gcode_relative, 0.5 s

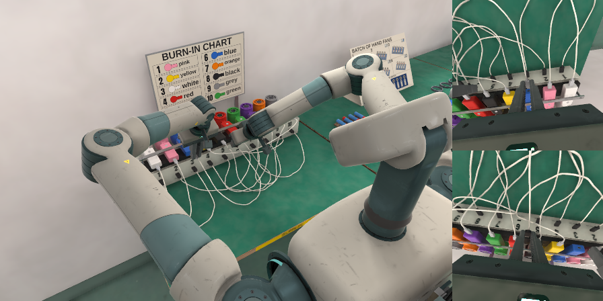R 745 -130 924, 68 -1 -74, 1 100 0, 16. L 738 46 948, 39 0 -92, 0 100 0, 12. Base. Camera -98 348 1657, 70 -36 -62, -49 -87 -5

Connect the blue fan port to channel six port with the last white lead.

T1 G91 G1 X6.2 Y-31.2 Z-42.7 A0.0 B0.0 C0.0 S0.0
T2 G91 G1 X15.2 Y-0.7 Z-16.9 A0.0 B0.0 C0.0 S0.0
